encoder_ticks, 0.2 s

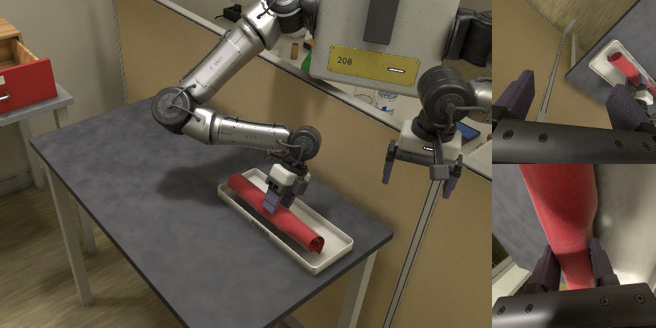R joints 49 36 -94 131 24 -107 32, 335 -141 64, 38 -22 -90, -78 45 -44, 39. L joints 91 39 -82 114 94 -98 76, 460 141 327, 0 0 -100, 0 -100 0, 94. Torso joints 368. Base. Camera 1221 71 876, -76 -25 -60, -34 94 4
2601,2457,982,3544,2326,834,2417,39,3083,2492,1114,3349,3121,939,2910,94,368,0,0,2048

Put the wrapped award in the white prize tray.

2577,2439,963,3534,2295,830,2432,22,3084,2491,1114,3349,3121,939,2909,94,368,0,0,2048
